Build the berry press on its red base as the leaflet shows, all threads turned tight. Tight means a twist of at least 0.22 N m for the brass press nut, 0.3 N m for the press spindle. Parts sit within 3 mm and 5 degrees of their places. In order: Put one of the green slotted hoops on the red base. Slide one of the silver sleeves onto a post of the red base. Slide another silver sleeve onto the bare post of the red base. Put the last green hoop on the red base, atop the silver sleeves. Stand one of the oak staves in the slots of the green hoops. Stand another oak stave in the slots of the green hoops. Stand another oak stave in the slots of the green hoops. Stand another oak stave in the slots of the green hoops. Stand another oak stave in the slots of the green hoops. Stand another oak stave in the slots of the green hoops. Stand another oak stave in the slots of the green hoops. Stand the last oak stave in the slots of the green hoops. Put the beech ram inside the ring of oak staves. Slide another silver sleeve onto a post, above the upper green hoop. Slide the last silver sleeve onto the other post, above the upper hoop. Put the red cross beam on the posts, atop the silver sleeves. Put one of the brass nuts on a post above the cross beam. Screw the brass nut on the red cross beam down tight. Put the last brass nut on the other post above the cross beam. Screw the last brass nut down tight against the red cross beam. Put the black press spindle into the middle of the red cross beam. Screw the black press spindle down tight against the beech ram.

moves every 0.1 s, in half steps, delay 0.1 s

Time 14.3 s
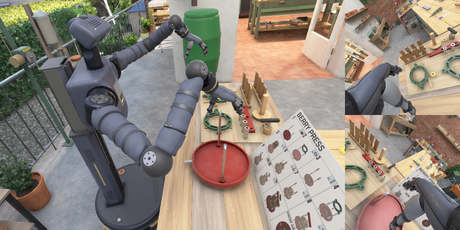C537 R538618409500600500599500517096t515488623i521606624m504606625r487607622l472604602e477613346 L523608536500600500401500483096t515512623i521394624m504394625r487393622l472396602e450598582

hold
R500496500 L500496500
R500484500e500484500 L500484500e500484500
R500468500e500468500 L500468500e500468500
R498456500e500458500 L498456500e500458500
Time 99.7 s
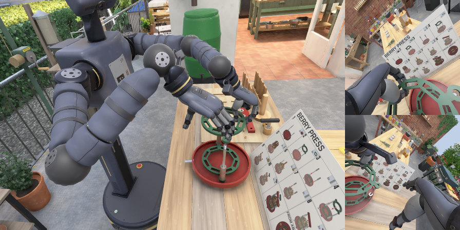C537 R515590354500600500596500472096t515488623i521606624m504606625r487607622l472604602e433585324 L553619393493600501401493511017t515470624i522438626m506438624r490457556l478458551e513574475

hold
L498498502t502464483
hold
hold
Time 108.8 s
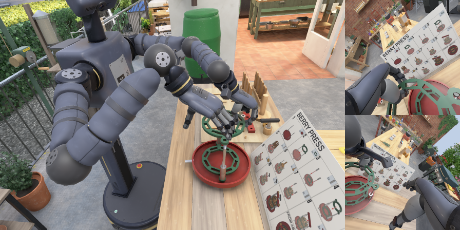C537 R515590354500600500596500472096t515488623i521606624m504606625r487607622l472604602e433584324 L553622393494600500401494511017t514470624i523439625m505438625r490457556l478458551e513575476

hold
L500498502
hold
hold
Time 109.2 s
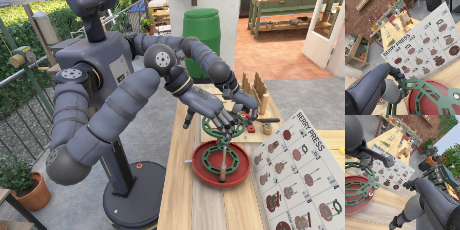C537 R515590354500600500596500472096t515488623i521606624m504606625r487607622l472604602e433584324 L553622393494600499401494509017t514470624i523439625m505438625r490457556l478458551e513575476

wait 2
L500498500502500500500
L500500500
L498502500
L498504500500500502500
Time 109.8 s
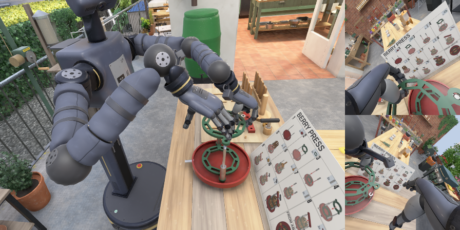C537 R515590354500600500596500472096t515488623i521606624m504606625r487607622l472604602e433584324 L553622393494600500401494509017t514470624i523439625m505438625r490457556l478458551e513575475

L500508502
L500512502
L500514502
L498510500
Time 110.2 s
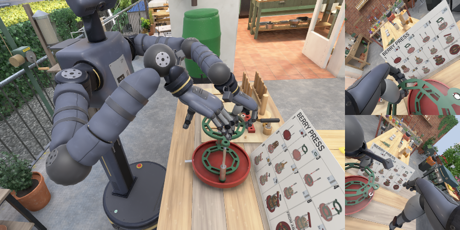C537 R515590354500600500596500472096t515488623i521606624m504606625r487607622l472604602e433584324 L553624393494600500401494509016t514470624i523438625m505438625r490457556l478458551e513577475

L500504500
hold
hold
hold
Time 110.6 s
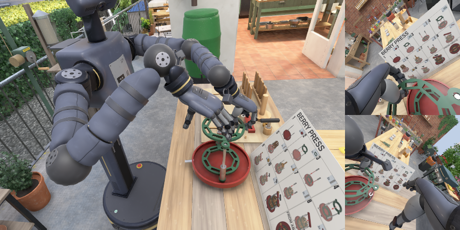C537 R515590354500600500596500472096t515488623i521606624m504606625r487607622l472604602e433584324 L553625393494600500401494509017t514470624i523439625m505438625r490457556l478458551e513577475

L500506502
L500520502
L500538502
L500550500t506464484i498518493
L500562502
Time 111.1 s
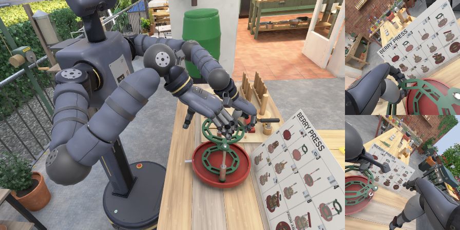C537 R515590354500600500596500472096t515488623i521606624m504606625r487607622l472604602e433584324 L553631393494600500401494509017t514470624i523439625m505438625r490457556l478458551e513581475

L500566502e496530497
L500562502e495528495
L500552500e493526495
L502540502e495522495
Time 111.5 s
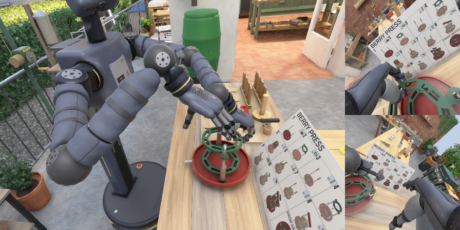C537 R515590354500600500596500472096t515488623i521606624m504606625r487607622l472604602e433584324 L553645393494600500401494509017t514470624i523439625m505438625r490457556l478458551e512588474

L500530502e497516495
L500518500e498506500
L500512500
L500506502
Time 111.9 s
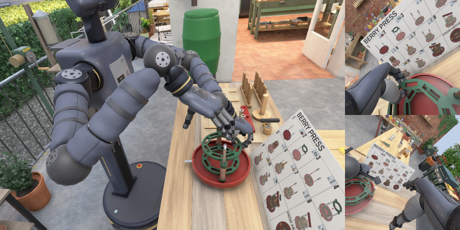C537 R515590354500600500596500472096t515488623i521606624m504606625r487607622l472604602e433585324 L553651393494600500401494509017t514470624i523439625m505438625r490457556l478458551e511590474

hold
hold
hold
hold
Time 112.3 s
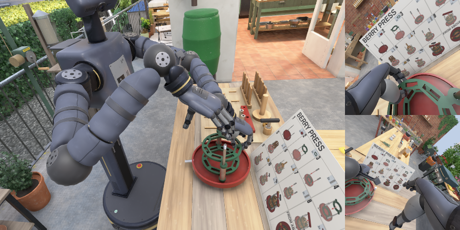C537 R515590354500600500596500472096t515488623i521606624m504606625r487607622l472604602e433585324 L553652393494600500401494509017t514470624i523439625m505438625r490457556l478458551e511590474

L500500500
L500504500500500500500t504472489i498513495m500510496
Lt501490498i499505499m500504499
Lt500501500i500499500m500499500
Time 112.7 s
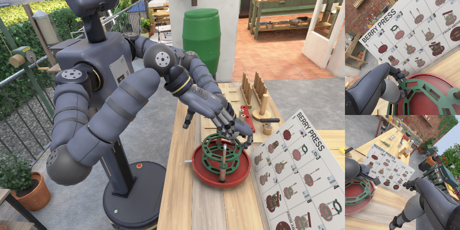C537 R515590354500600500596500472096t515488623i521606624m504606625r487607622l472604602e433585324 L553653393494600500401494509017t514471624i523438625m505438625r490457556l478458551e511591474

Lt500502500i500498500m500498500
Lt500502500i500497500m500496500
Lt500503500i500496500m500496500
Lt501508499i500491500m500491500r500502504l500502504
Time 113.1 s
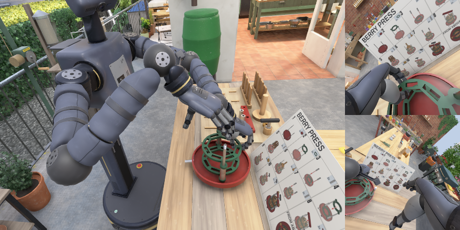C537 R515590354500600500596500472096t515488623i521606624m504606625r487607622l472604602e433585324 L553653393494600500401494509024t514474625i523435625m505434625r490457556l478458551e511591474

Lt501506500m500494500r500501503l500501503
Lm501495500r500502507l501502506
Lt500501500r500501504l500500503
Lt500499500i501500500l500500503
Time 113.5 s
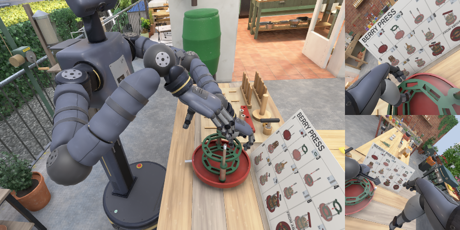C537 R515590354500600500596500472096t515488623i521606624m504606625r487607622l472604602e433585324 L553653393494600500401494509037t515480625i523427625m506428625r490460562l478460556e511591474

Lr500500502l500500502
Lr500500502
Lr500500502
Lr500500502l501500501
L500498502r500500502
L500486502
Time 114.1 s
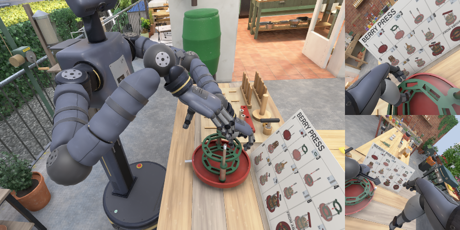C537 R515590354500600500596500472096t515488623i521606624m504606625r487607622l472604602e433585324 L553653393494600500401494509036t515479625i524428625m506427625r490460565l479460559e511591474

L501470506l500501501
L509452528
L518446556t500495500i500505500m500504500
L529462591502500498500m500505500
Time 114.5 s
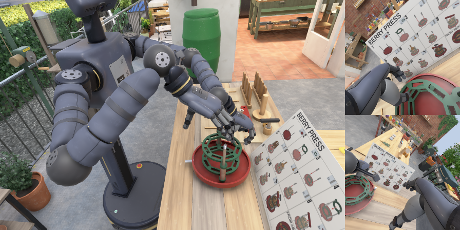C537 R514590354500600500596500472096t515488623i521606624m504606625r487607622l472604602e433585324 L555644399494600500401494509035t515478625i524429625m506428625r490460566l478461560e515587481

L536486617t500495500i500505500e532486606
L541496626504500499500t500496499e525486613
L541498626t501486496i499507498m500506498r500500498l501500498e515490611
L537500625504500501500t500496499i499503499m500502499r500500499l501500500e505498611
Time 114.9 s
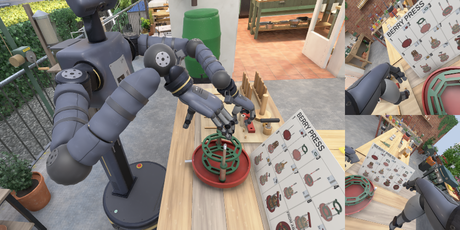C537 R515590354500600500596500472096t515488623i521606624m504606625r487607622l472604602e433585324 L563642426496600502401496509022t515470623i524434625m506433625r490460566l478461559e520584505

L539498626504500499500t501489497i499506498m500505498r500500498l501500498e498494607
L539500626506500499500t499507502i500497501m500498501r500500501l500500501e491494602
L539498626506500499500e486490595
L539498624504500499500m500497502e480488592
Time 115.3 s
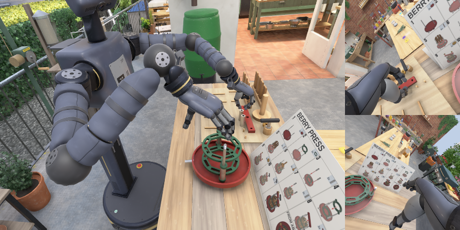C537 R515590354500600500596500472096t515488623i521606624m504606625r487607622l472604602e433585324 L572641453497600506400496509019t515469623i523436625m506435624r490460565l479461559e519583527

L539498624505500497500
L539498626505500497500
L539500626504500499500i500499500
L539498626506500499500e469492565
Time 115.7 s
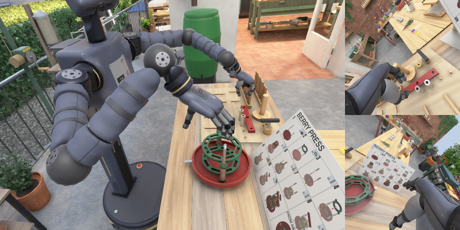C537 R515590354500600500596500472096t515488623i521606624m504606625r487607622l472604602e433585324 L581641480498600509400497509024t515472624i523434625m506433625r490460566l479461559e513582546

L539498624507500497500e468490559
L539498624505500497500e469492553
L539500626504500499500e468494549
L539498626504500499500e469496543
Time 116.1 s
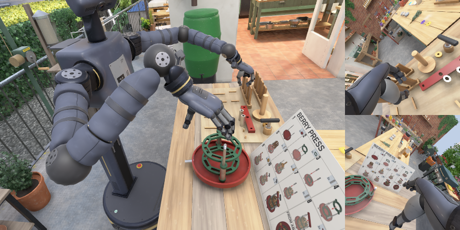C537 R515590354500600500596500472096t515488623i521606624m504606625r487607622l472604602e433585324 L589641507500599513400498509024t515473624i523434625m506433626r490460566l479461559e506580558

L539498624505500497500e475498534
L539498624e479498526
L539496624504500499500
L536498619504500499500
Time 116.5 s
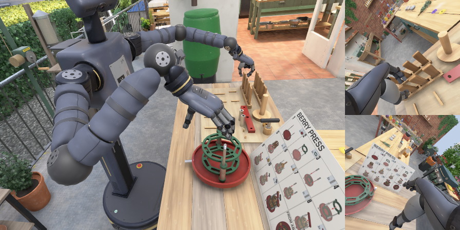C537 R515590354500600500596500472096t515488623i521606624m504606625r487607622l472604602e433584324 L598640535501599516400499509024t515473624i523434625m506433626r490460566l479461559e502580563

L532502606
L528504587502500498500
L522510565
L512516535
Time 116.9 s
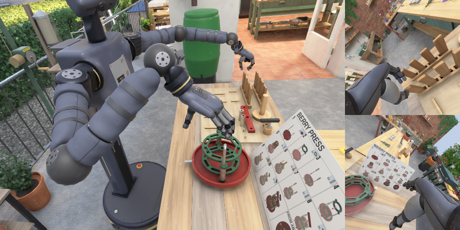C537 R515590354500600500596500472096t515488623i521606624m504606625r487607622l472604602e433585324 L604642554501599517400499509024t515473624i523434625m506433625r490460566l479461559e502582563

L504518513
L500512502
L500502500500500498500
hold
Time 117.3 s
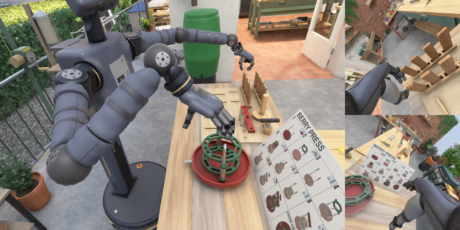C537 R515590354500600500596500472096t515488623i521606624m504606625r487607622l472604602e433585324 L605644556502598517400500509024t515473624i523434625m506433626r490460566l479461559e502583562

hold
hold
L498512498
L498526498
L500538500
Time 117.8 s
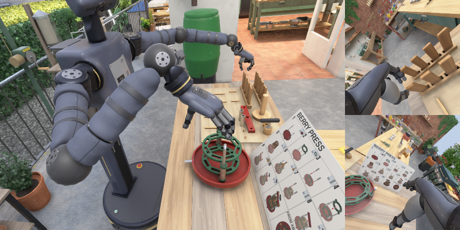C537 R515590354500600500596500472096t515488623i521606624m504606625r487607622l472604602e433585324 L605646556502598517400500509024t515473624i523434625m506433625r490460566l479461559e502584562

L500542500
L500534500
L500522500
L500510500
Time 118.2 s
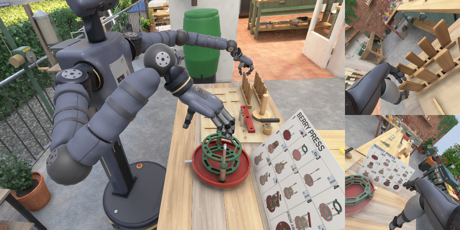C537 R515590354500600500596500472096t515488623i521606624m504606625r487607622l472604602e433585324 L605653556502598517400500509024t515473624i523434625m506433625r490460566l479461559e503587560

hold
hold
Lt500496500i500503500m500505500
Lt500495500i500504500
Li500504500m500506500
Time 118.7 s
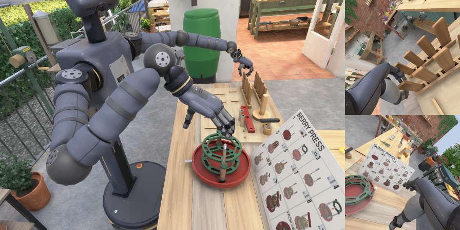C537 R515590354500600500596500472096t515488623i521606624m504606625r487607622l472604602e433585324 L605654556502598517400500509021t515471624i523435625m506436626r490460566l479461559e503587560

Lt500496500i500504500m500506500
Lt500496500i500504500m500506500
Li500504500m500506500
Lt500496500i500505500m500506499
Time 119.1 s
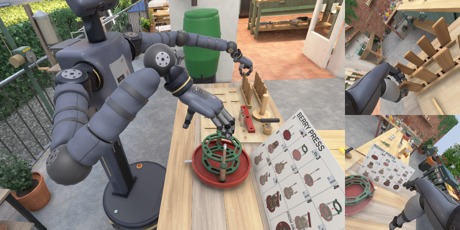C537 R515590354500600500596500472096t515488623i521606624m504606625r487607622l472604602e433585324 L605654556502598517400500509010t515466624i523440625m506443626r490460566l479461559e503587560

Lt500501500i500505500m500501499
Li500505500
Lt500497499i500501500m500502499
Lt501489498i500502499m500505499r500500499l500500499
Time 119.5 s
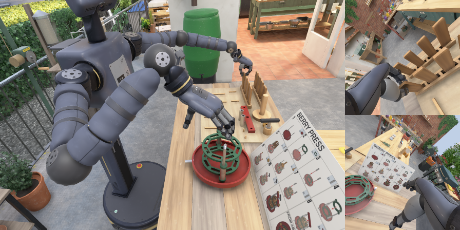C537 R515590354500600500596500472096t515488623i521606624m504606625r487607622l472604602e433585324 L605654556502598517400500509008t515468625i524445626m507444625r490460566l479461559e503587560

Lt502483495i499504498m499508497r500500497l501500497
Lt502482494i498507497m499509496
Lr500500497
Li498508497m499510495r500500497l501500497
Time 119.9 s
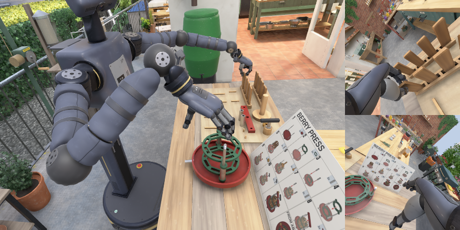C537 R515590354500600500596500472096t515488623i521606624m504606625r487607622l472604602e433585324 L605654556502598517400500509005t515464624i523444625m506445626r490460563l479461557e503587560

Li499508497
Lr500500497
L500498500r500499497l500500498
L500486500e500486502
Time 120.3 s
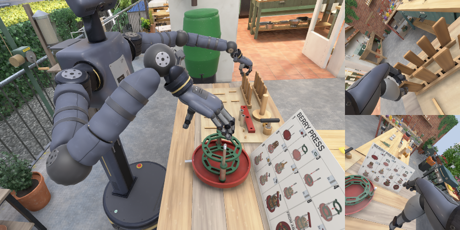C537 R515590354500600500596500472096t515488623i521606624m504606625r487607622l472604602e433585324 L605654556502598517400500509005t515464624i524444625m506445625r490460560l479461554e503587560

L500468500
L498440500t501483494r500499498l500499499
L498412502
L500388500
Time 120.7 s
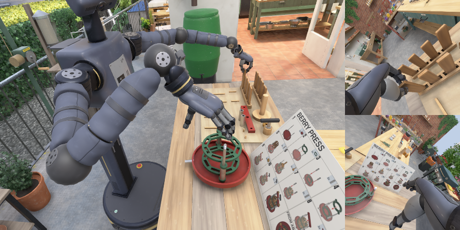C537 R515590354500600500596500472096t515488623i521606624m504606625r487607622l472604602e433584324 L605642556502598517400501509005t515464624i524444625m506445625r490459557l479460552e502582563

L498376498r499499499l500499499
L490378478500502500500
L478392457500504500500e489458512
L461424425500510500500e487468516
